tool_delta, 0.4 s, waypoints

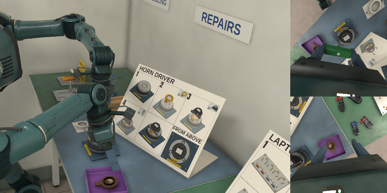R -38 559 768, 35 94 -1, 10 -4 -99, 80. L -110 532 978, 1 100 0, 43 0 90, 75. Base. Camera 707, 4 42 91, 100 -9 0

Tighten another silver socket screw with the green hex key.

R500500501500500500500 L500499505501499595490 B500500500
